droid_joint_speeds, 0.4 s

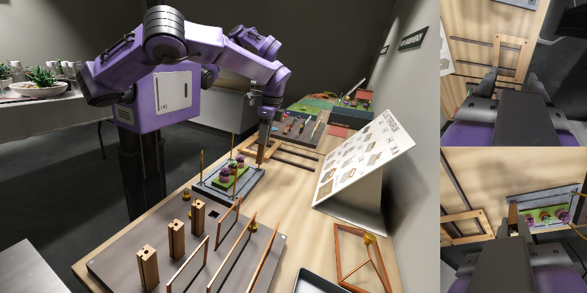R joints 121 -1 62 77 -26 -88 88, 488 65 126, -1 0 -100, 2 -100 0, 21. L joints 166 48 31 123 -22 -93 -16, 393 235 206, 0 0 -100, -100 -2 0, 67. Torso joints 747. Base. Camera 689 -560 392, -47 77 -43, 84 54 7

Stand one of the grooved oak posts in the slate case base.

[-0.08, -0.02, -0.05, 0.02, -0.10, 0.12, -0.02, 1.00, 0.00, 0.00, 0.00, 0.00, 0.00, 0.00, 0.00, 0.29, 0.001, 0.000, 0.000, 0.000]
